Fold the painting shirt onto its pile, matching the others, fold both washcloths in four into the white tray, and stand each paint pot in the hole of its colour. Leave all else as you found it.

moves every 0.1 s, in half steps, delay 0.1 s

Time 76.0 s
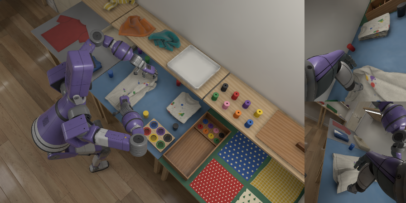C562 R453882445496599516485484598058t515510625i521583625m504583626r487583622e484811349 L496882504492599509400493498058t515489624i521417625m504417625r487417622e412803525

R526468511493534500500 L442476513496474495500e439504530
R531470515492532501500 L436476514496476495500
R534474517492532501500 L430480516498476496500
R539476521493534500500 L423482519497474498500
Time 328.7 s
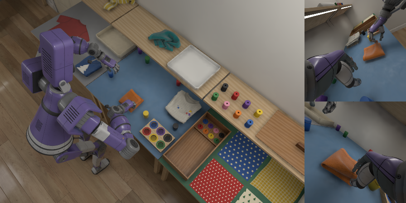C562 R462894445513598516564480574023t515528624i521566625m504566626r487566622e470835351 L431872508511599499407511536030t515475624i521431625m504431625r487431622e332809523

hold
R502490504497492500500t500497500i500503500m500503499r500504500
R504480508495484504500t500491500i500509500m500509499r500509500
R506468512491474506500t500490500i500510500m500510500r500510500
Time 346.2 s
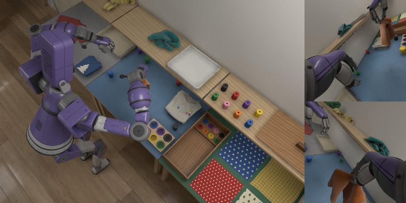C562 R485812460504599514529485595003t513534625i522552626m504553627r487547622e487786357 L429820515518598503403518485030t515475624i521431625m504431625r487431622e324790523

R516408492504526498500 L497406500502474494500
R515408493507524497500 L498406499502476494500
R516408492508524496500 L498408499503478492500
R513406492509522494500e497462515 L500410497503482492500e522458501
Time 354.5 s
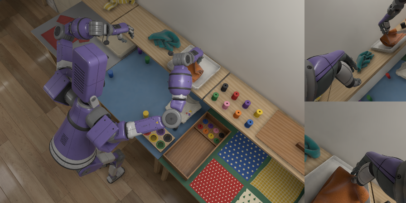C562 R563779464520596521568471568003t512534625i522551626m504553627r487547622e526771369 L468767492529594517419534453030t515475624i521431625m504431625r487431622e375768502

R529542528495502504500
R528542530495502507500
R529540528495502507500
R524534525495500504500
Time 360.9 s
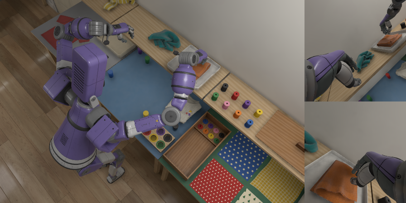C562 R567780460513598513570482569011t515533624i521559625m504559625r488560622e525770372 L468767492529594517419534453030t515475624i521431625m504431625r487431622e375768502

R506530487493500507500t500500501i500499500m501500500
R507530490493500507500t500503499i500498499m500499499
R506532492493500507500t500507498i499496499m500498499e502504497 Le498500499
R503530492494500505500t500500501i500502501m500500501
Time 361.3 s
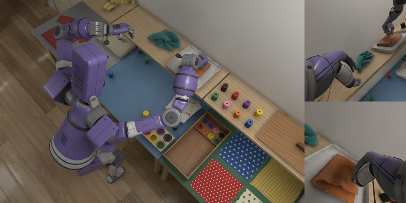C562 R568786457508599508571489570007t515535624i521557625m504558625r488559622e526773371 L468767492529594517419534453030t515475624i521431625m504431625r487431622e375768502

R501526496t500500501i500501500m500501500
R498518499t500503499i500499499m500499500
R498512499t500498500i500502500m500501500
Rt500497501
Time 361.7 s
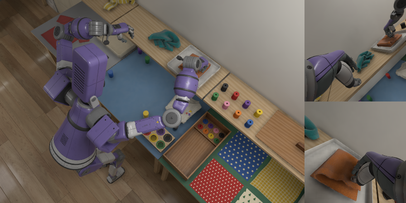C562 R568792456505600505571493570002t515539623i521555624m504557624r488559622e527774370 L468767492529594517419534453030t515475624i521431625m504431625r487431622e375768502

Rt500495502i500503502m500501501
Ri500502501m500501501r500498500
Rt500503499i500498500m500499500r500494500
Rm500498500r500494500
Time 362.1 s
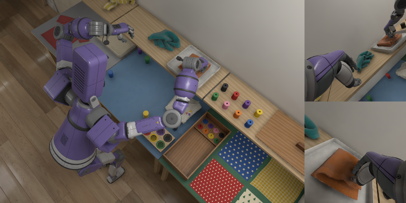C562 R568792456505600505571493570006t515537624i521558625m504558625r488558622e527774370 L468767492529594517419534453030t515475624i521431625m504431625r487431622e375768502

R498502499m500499500
R497502498t500500501i500500499
R495502494t500499501i500501500
R491502491
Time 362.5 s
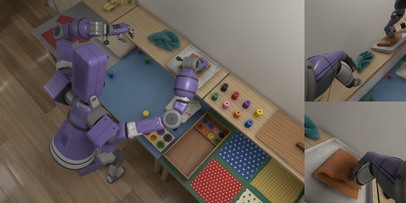C562 R568792455505600505571493570003t515539624i521556625m504557625r488553622e527774370 L468767492529594517419534453030t515475624i521431625m504431625r487431622e375768502

R490502490r500499500
R491502491
R493502493
R495502494
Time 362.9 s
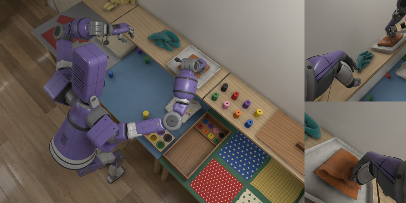C562 R566792453505600505571493570003t515539624i521557625m504557625r488552622e527775367 L468767492529594517419534453030t515475624i521431625m504431625r487431622e375768502

hold
Rt500498500
hold
hold
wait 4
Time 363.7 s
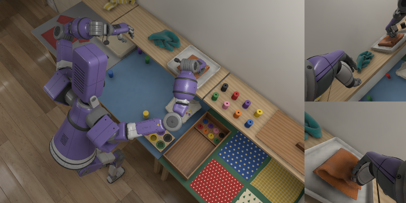C562 R565792453505600505571493570004t516538624i521557625m504557625r488552622e527775366 L468767492529594517419534453030t515475624i521431625m504431625r487431622e375768502

hold
R497492500
R496482499
R492474501
R488472504
R483476507t500498500i500501500m500501500r500507500
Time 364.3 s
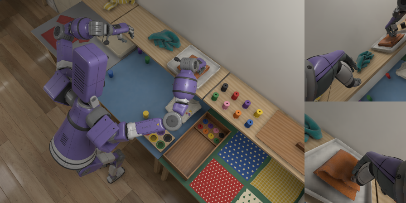C562 R564789453505600505571493570005t515537624i521557625m504557625r488552622e527773367 L468767492529594517419534453030t515475624i521431625m504431625r487431622e375768502

R477482508
R473486510
R469488512
R465492514
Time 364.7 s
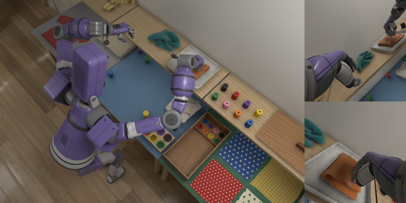C562 R560786454505600505571493570007t515536624i521558625m504558625r488558622e526771368 L468767492529594517419534453030t515475624i521431625m504431625r487431622e375768502

R463492518e495490507
R463494518e495486511
R466498517
R468506517
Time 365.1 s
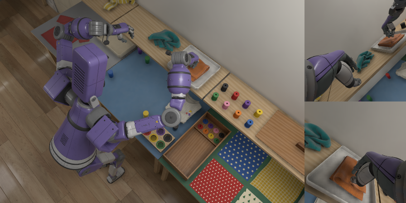C562 R553784458505600505571493570007t515536624i521558625m504558625r488559622e525769370 L468767492529594517419534453030t515475624i521431625m504431625r487431622e375768502

R470508518
R474516519
R478522517
R486528512
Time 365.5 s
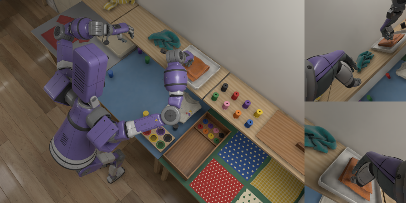C562 R547785461505600505571493570007t515536624i521558625m504558625r488559622e525770373 L468767492529594517419534453030t515475624i521431625m504431625r487431622e375768502

R490530510
R493528507
R495524504
R499512502
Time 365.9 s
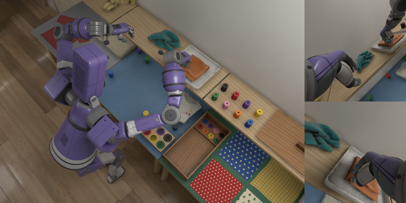C562 R544791464505600505571493570007t515536624i521558625m504558625r488559622e525772374 L468767492529594517419534453030t515475624i521431625m504431625r487431622e375768502

Rt500499501
hold
hold
R502502501m500501500
R502502504t500499500
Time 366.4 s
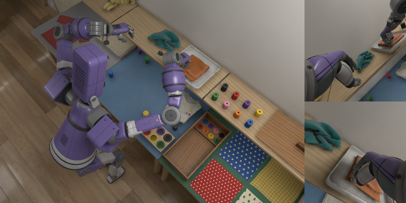C562 R544793464505600505571493570008t515535624i521558625m504558625r488559622e526773374 L468767492529594517419534453030t515475624i521431625m504431625r487431622e375768502

R505502506
R505502506m499501501
R505502506
R505502503i500500501m499502501
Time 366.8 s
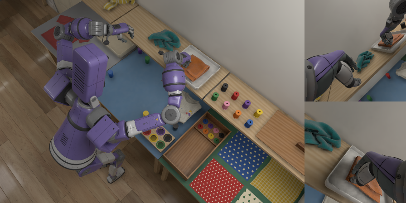C562 R545793465505600505571493570008t515535624i521558625m504558625r488559622e525773374 L468767492529594517419534453030t515475624i521431625m504431625r487431622e375768502

R503502502
Rm500502501
hold
Rt499500501m501501501
R502500501t499498501i501504500m501504501r500503500
R502486501t499491500i501510499m501510500r500508500
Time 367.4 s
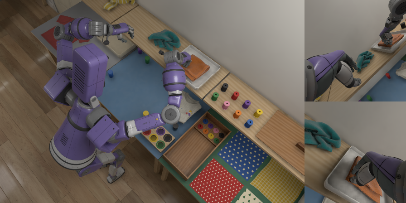C562 R545793465505600505571493570008t515535625i521558626m504559626r488559622e525773375 L468767492529594517419534453030t515475624i521431625m504431625r487431622e375768502

R500470500t500486500i501515500m500515500r500509500
R496452499505496496500t500487499i500514499m500513499r500508500
R492442497510490493500t501495500i499505500m500504500e498478486
R482440494515486489500t501500500i499499500m500498500e501482474
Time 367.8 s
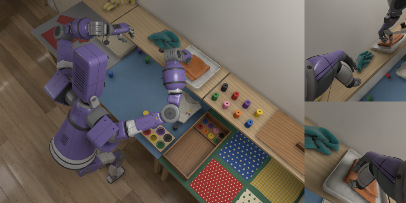C562 R545786465507600507570490571035t514522625i522572625m504573625r488568622e525771376 L468767493529594517419534453030t515475624i521431625m504431625r487431622e375768502

R469444492518484486500t500502500e503488468
R453450491519482484500t500502500i500498500e504492466
R444452489519482484500
R444462489516484487500i500499500
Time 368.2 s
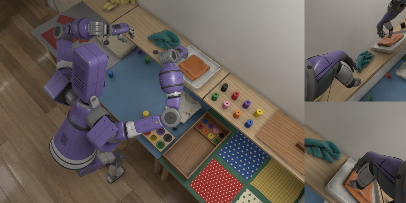C562 R538774464515597520559475576031t515524625i521570625m504570625r487570622e525768370 L468767492529594517419534453030t515475624i521431625m504431625r487431622e375768502

R453478494511488491500
R473486496506492495500
hold
hold
